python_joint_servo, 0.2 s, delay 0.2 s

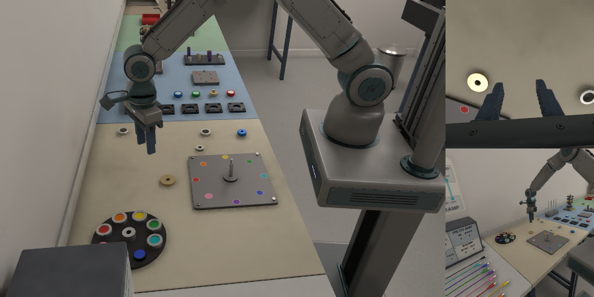R joints -2 42 11 92 -9 46 -23, 612 90 926, 0 1 -100, 63 -78 -1, 44. Torso joints 555. Base. Camera 414 880 1490, 0 -81 -58, -100 -3 5
arm.servo_j([-0.028, 0.732, 0.186, 1.612, -0.158, 0.811, -0.406])
arm.gripper.move(0.044)
torso.move(0.555)
base.move(0.000, 0.000, 0.000)

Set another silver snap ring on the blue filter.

arm.servo_j([0.120, 0.796, 0.161, 1.543, -0.150, 0.817, -0.513])
